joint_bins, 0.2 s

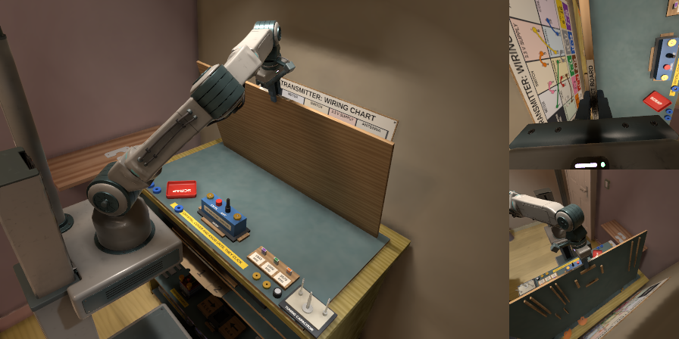R joints 49 43 88 80 128 -79 -59, 636 -5 1271, 32 2 -95, -95 -3 -32, 11. Torso joints 594. Base. Camera -179 -739 1700, 59 58 -56, 73 -68 7

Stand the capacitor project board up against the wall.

102 136 114 93 126 107 116 1 128 128 128 128
